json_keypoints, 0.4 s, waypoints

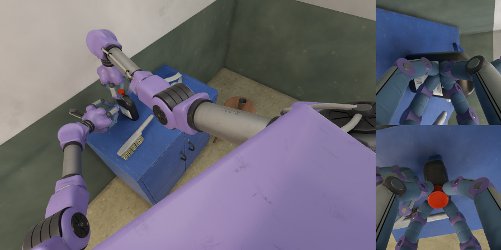R 792 -147 197, 12 0 -99, -60 -80 -7, 29, tips 0 -24 179, 23 0 178, 0 24 178, -25 0 179. L 794 -82 115, 57 -71 -41, 61 4 79, 3, tips 0 13 176, 11 1 176, -2 -10 175, -12 2 176. Camera 79 -41 839, 47 -33 -82, -57 -82 0
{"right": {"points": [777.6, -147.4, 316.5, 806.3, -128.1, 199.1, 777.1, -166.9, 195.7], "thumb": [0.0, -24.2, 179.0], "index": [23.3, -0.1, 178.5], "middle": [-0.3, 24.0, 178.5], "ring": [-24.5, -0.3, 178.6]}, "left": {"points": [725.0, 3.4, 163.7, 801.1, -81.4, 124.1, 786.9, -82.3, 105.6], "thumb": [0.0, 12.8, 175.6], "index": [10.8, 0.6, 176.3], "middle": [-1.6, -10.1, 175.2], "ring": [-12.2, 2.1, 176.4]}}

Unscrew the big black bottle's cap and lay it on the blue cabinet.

{"right": {"points": [776.5, -147.6, 317.8, 801.2, -133.9, 199.9, 780.8, -161.0, 197.4], "thumb": [0.0, -11.4, 172.5], "index": [7.2, -2.3, 169.6], "middle": [-3.0, 4.7, 168.3], "ring": [-6.4, 0.5, 169.4]}, "left": {"points": [724.5, 3.7, 164.0, 799.6, -81.1, 123.1, 787.4, -81.9, 107.2], "thumb": [0.0, 4.6, 171.1], "index": [-2.6, 1.9, 168.8], "middle": [-1.5, 1.1, 168.3], "ring": [0.3, 0.2, 169.2]}}
